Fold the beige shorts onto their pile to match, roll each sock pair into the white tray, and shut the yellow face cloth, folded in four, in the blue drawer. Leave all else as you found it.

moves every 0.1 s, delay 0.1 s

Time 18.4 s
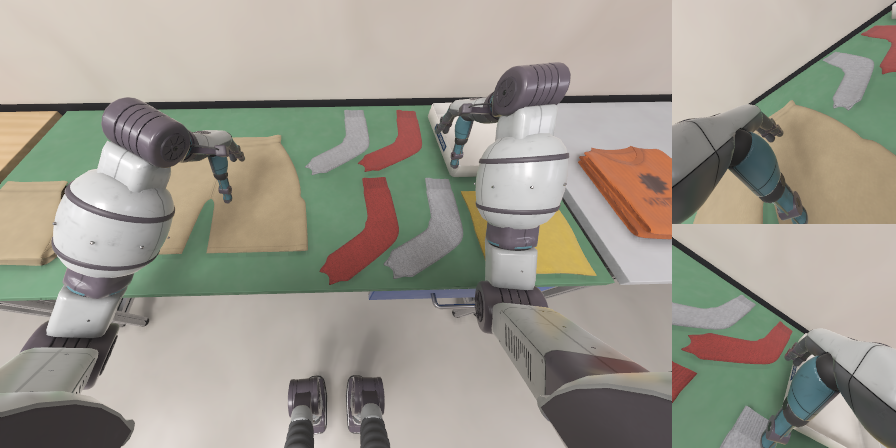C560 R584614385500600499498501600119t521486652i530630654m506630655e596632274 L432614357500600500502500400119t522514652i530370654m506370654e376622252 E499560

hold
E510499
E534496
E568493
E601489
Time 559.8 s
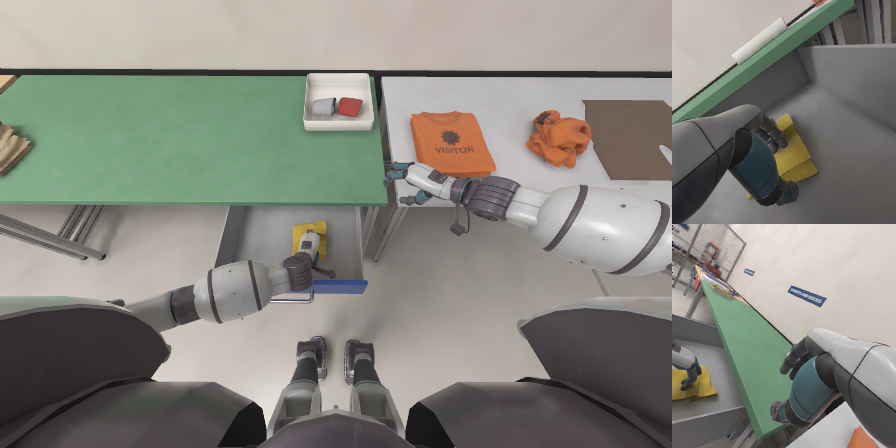C563 R548641352465588532435453560050t521523653i529593654m505593654e667568251 L479713330500599512499512401062t521483653i530401655m506401654e376628254 E500563

L500504500
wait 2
Li499499500
hold
L500501500
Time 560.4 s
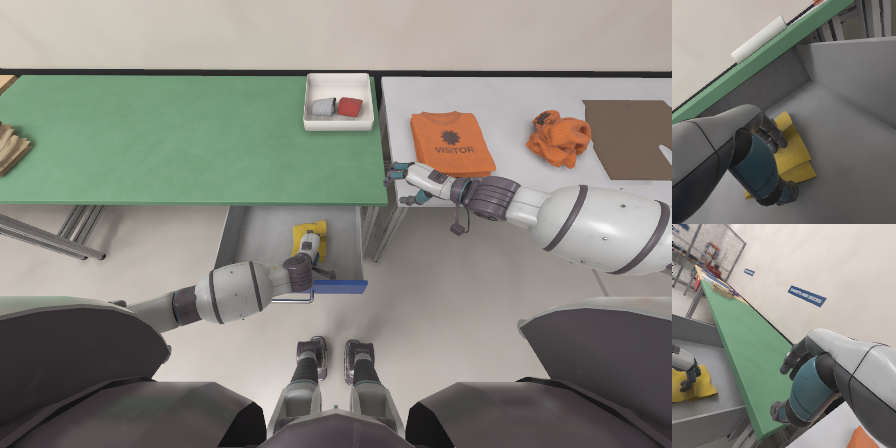C563 R548642352465588532435453560050t521523653i529593654m505593654e667568251 L479714330500599512499512401062t521483653i530401655m506401654e377628254 E500563

L500502500m500500501
L500503500
L500503500t500498500i500501500m500502500
L500502501t501497500m500501500
L499502502499500500500t501491499i500505499m500503499
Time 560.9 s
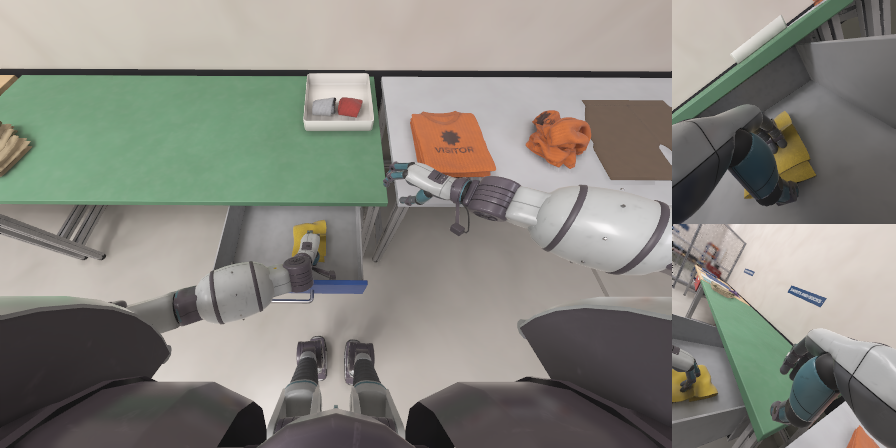C563 R548641352465588532435453560050t521523653i529593654m505593654e667568252 L479715330500599512499512401062t521483653i529401655m506401655e377629254 E500563

L499502503t502481498i500512499m500506499
L500502503500500500500t502470494i500520497m500511498e500499504
L500502502t502470493i500521496m500512498
L500501502501500500500t501481495i500516497m500511499
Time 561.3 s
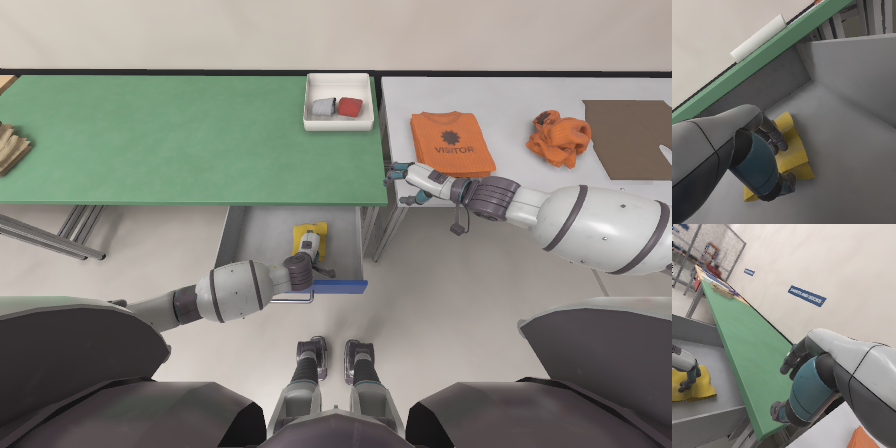C563 R548642352465588532435453560050t521523653i529593654m505593654e667568251 L479715331500599512499512401034t523464651i529412653m506407653e377628255 E500563

L500501502t500495499i500508499m500508500
L500502502501500500500t500502501i500503500m500504500
L500502503501500500500t499506503i500499501m500500501
L500502503501500500500t499512504i500494502m500498501
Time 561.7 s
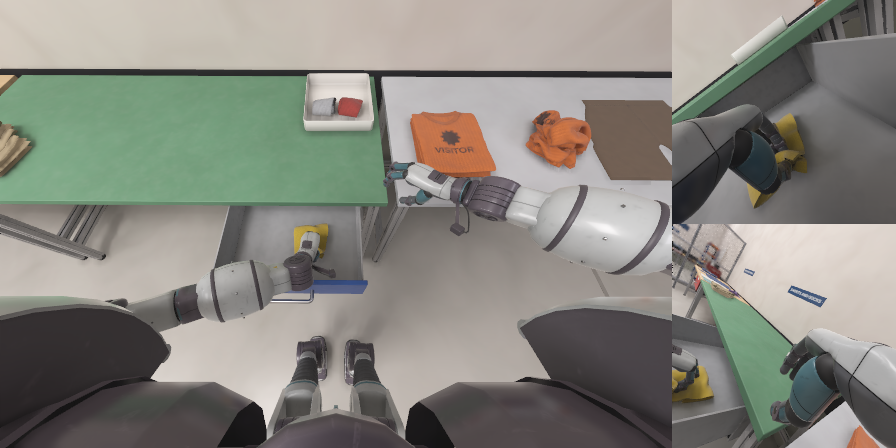C563 R548641352465588532435453560050t521523653i529593654m505593654e667568252 L479715332500599514499514401009t523451648i529424652m506418652e377628255 E500563

L500501504501500500500t499516504i501491503m500496502
L500501503502500500500t499512503i501493502m500499502
L500502503t499509502i501495502
L500502502501500500500
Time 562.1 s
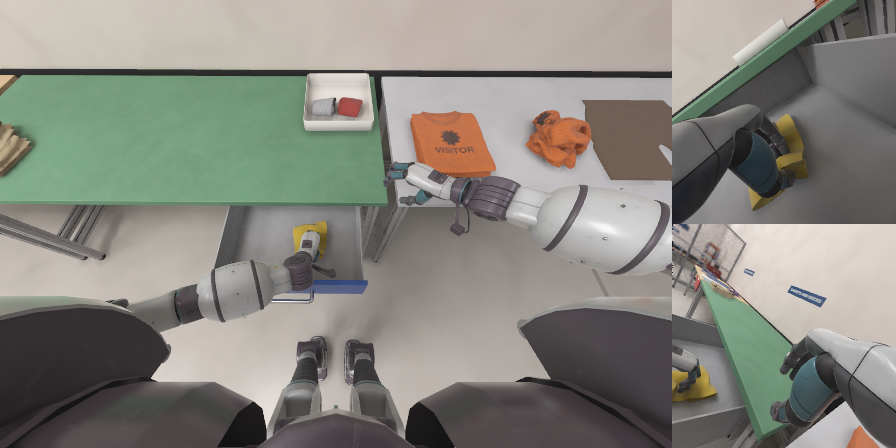C563 R548641352465588532435453560050t521523653i529593654m505593654e667568251 L479715333500599516499516401028t521465653i530418654m506416654e377629255 E500563

L499502502501500500500t500504501i500498501
hold
hold
Lt500501500
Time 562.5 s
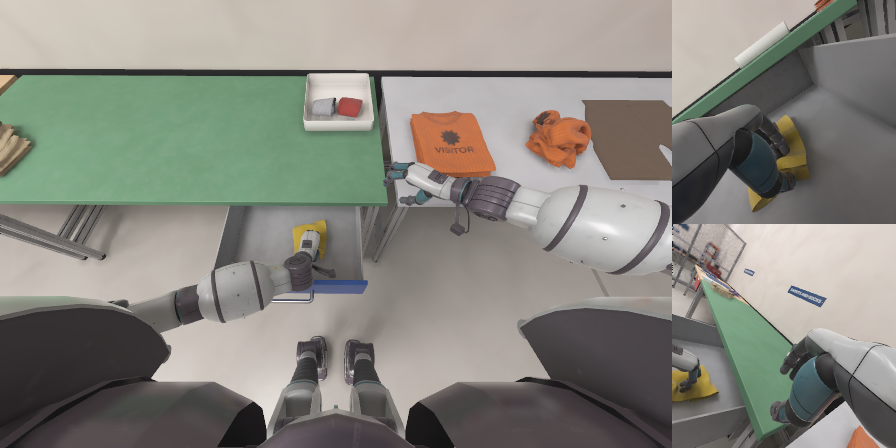C563 R548642352465588532435453560050t521523653i529593654m505593654e667568252 L479715334500599517499517401032t521469654i530416655m506417655e378629254 E500563

L500503501t500498500i500502500m500502500
L500503502501500500500t500494499i500504499
L500503503502500500500t501486497i500510498m500504499
L500503503503500500500t502476493i499516495m500507497
L500502502503500500500t503470489i499520493m500510496
L500501502t503476491i499517494m500509497
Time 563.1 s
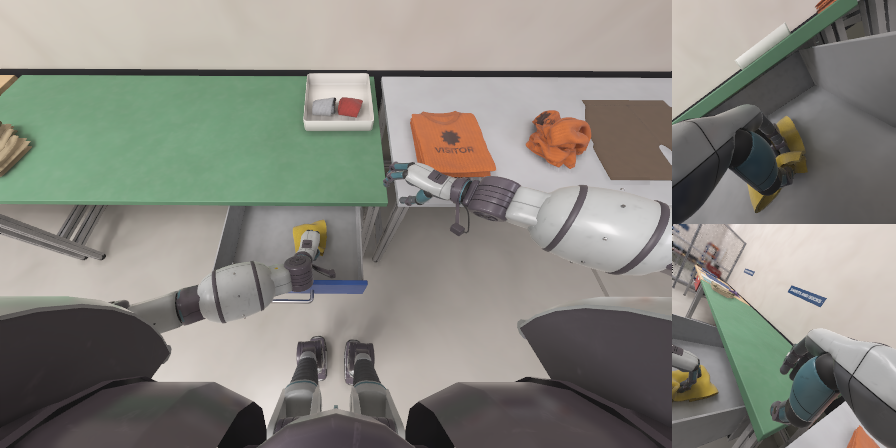C563 R548642352465588532435453560050t521523653i529593654m505593654e667568251 L479715335500598519499519402012t522456651i530425653m506422653e378629254 E500563

L500501503
L500501504t503478491i500516494m501507498
L500501503t504477491i500517494m501508498
L500501503
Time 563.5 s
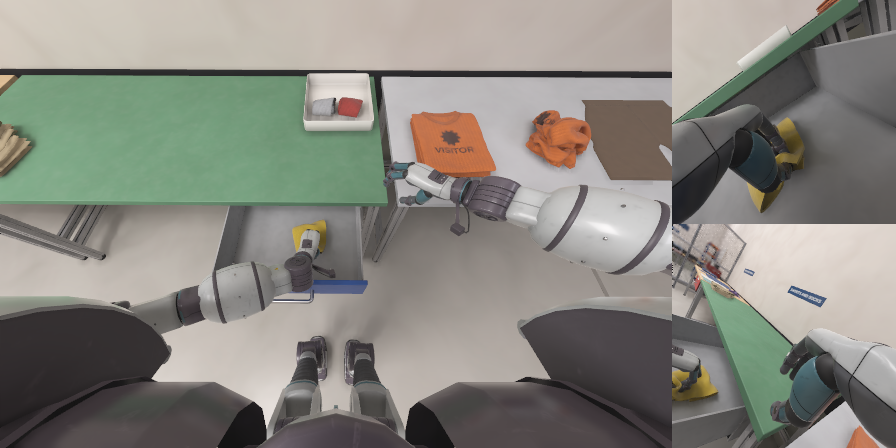C563 R548641352465588532435453560050t521523653i529593654m505593654e667568252 L479715336500598521499521402005t521452650i529428652m506426652e378629254 E500563

L500501503t504476490i500517494m500508497
Lt504475490i500518494m500508497
Lm500508497
Lt504474489m500509497
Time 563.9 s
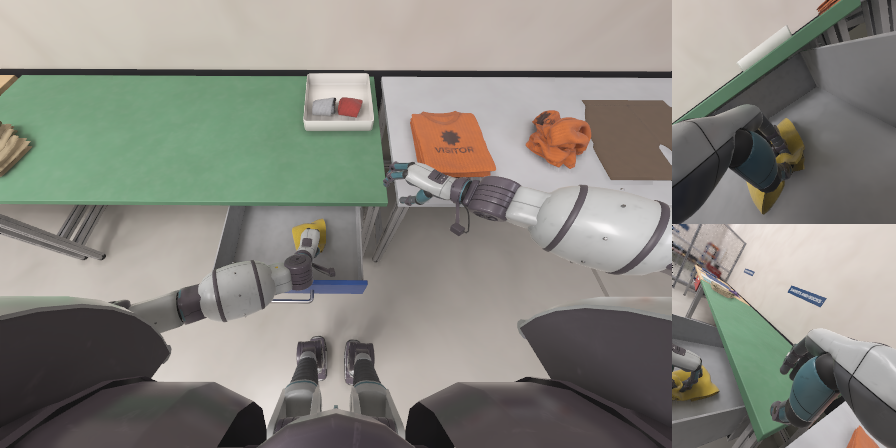C563 R548641352465588532435453560050t521523653i529593654m505593654e667568251 L479715337500598521499521402004t521453651i530429653m506427653e378629254 E500563

Lt504473489i499518493
Lm501509497
Lt504472489
Li500519492m501510496
Lt505471488
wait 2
L500498500
L500495500m500510496
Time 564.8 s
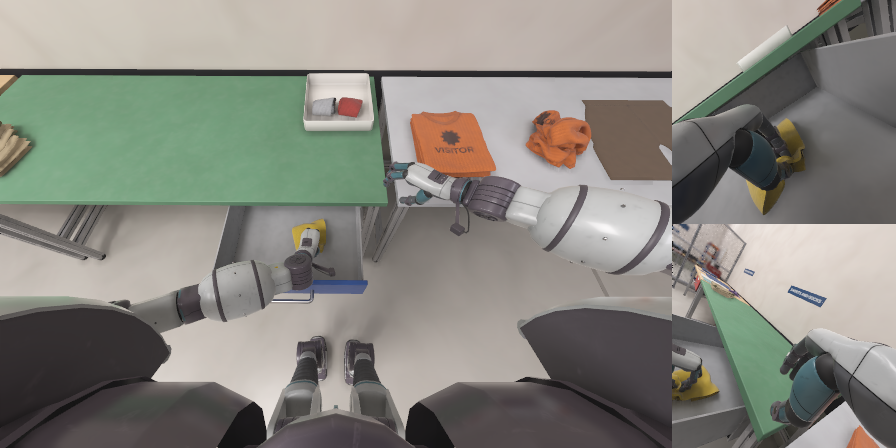C563 R548641352465588532435453560050t521523653i529593654m505593654e667568252 L479714337500598521499521402003t521453652i529431653m506428653e378629254 E500563

L500492501501500500500i500519492e498497503
L501490501e497497503
L501489502501500500500t504471487e497497502
L500489502501500500500t504470487m501509496e497498501
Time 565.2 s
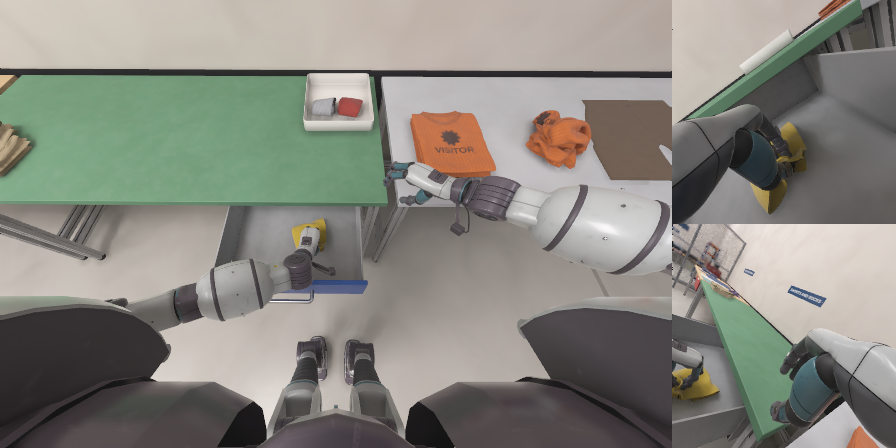C563 R548641352465588532435453560050t521523653i529593654m505593654e667568251 L479711337500598522499522402002t522453652i531431653m506430653e377628255 E500563

L499487503502500500500e497497501
L500488502502500500500e497497501
L500487504502500500500i498519492
L500488504502500500500m500510496
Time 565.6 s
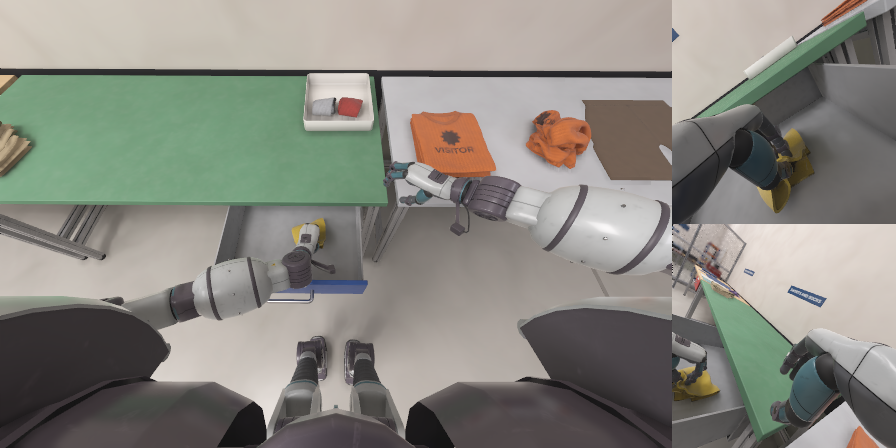C563 R548641352465588532435453560050t521523653i529593654m505593654e667568252 L479706339500597524499524403002t522452652i531431653m506430653e376627256 E500563

L500489505502500500500
L500490505502500500500
L500491506503500500500i498520492
L500493506
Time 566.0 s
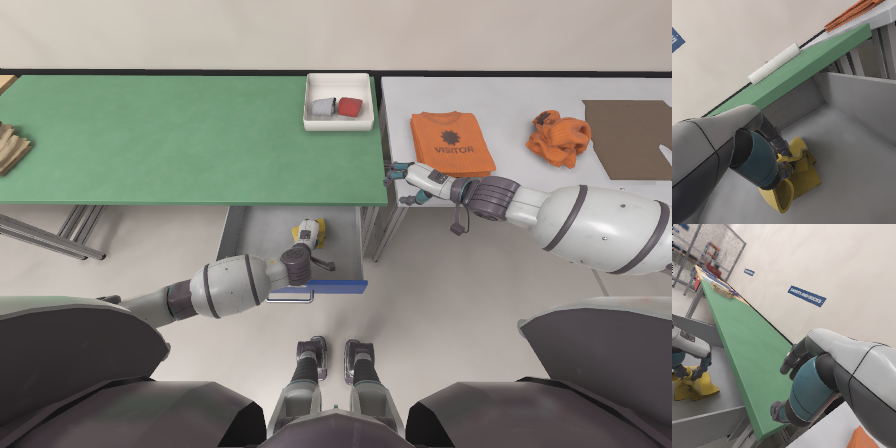C563 R548642352465588532435453560050t521523653i529593654m505593654e667568251 L479701341500596527499527404002t522453652i531431654m506430654e375626256 E500563

L501495507502500500500t504469487
L501496508503500500500m501510495
L500497508t504468486
L500498508502500500500i498520491
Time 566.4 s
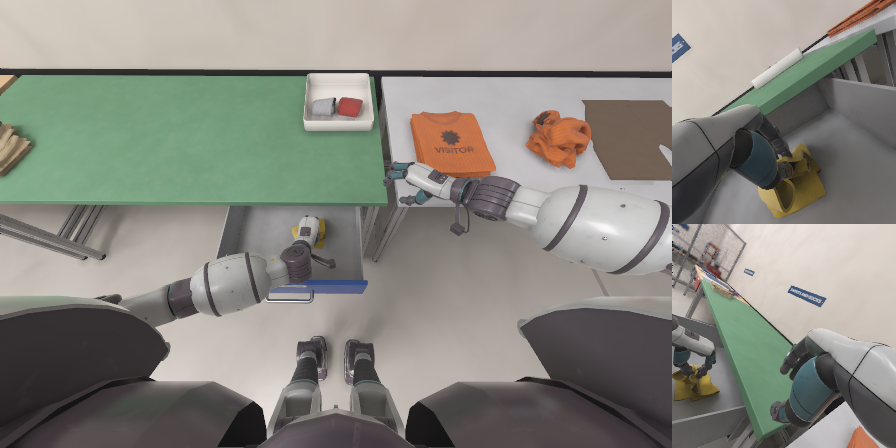C563 R548642352465588532435453560050t521523653i529593654m505593654e667568251 L479699344500595530499530405001t522453652i530432654m506431654e375626257 E500563

L500498508502500500500m501510496
L500499506502500500500e500499505
Le499499504
Li503521491
